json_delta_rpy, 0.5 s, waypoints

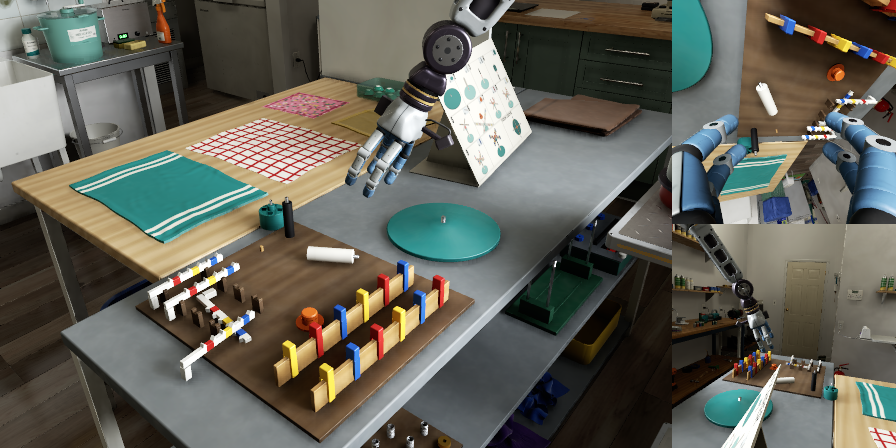R 674 408 1063, 34 33 -88, -31 92 23, 91, tips 18 -56 147, 18 52 147, -18 52 147, -18 -52 147. Base. Camera 77 1132 1499, 60 -63 -49, -74 -67 -4

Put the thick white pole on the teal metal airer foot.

{"arm": {"position": {"x": 30.6, "y": -2.3, "z": -116.2}, "rotation": {"roll": -2.0, "pitch": -24.9, "yaw": 8.4}, "grip": 0.49, "thumb": {"thumb_x": 0.0, "thumb_y": 14.7, "thumb_z": 0.0}, "index": {"index_x": 0.0, "index_y": -14.8, "index_z": 0.0}, "middle": {"middle_x": 0.0, "middle_y": -14.8, "middle_z": 0.0}, "ring": {"ring_x": 0.0, "ring_y": 14.8, "ring_z": 0.0}}}
